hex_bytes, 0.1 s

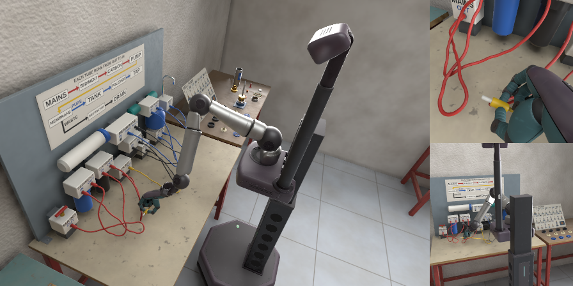R -166 1093 806, -17 89 -42, -93 0 36, 0, tips 18 36 105, 18 57 109, 6 43 63, -10 41 56, -21 41 51. Base. Camera 1161, 9 62 78, 99 -14 0

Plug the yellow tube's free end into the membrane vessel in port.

7F37F173C7848028ECFFF7FF82A7D58007DE7C98008008007F28177FD7FD80A80C800800800
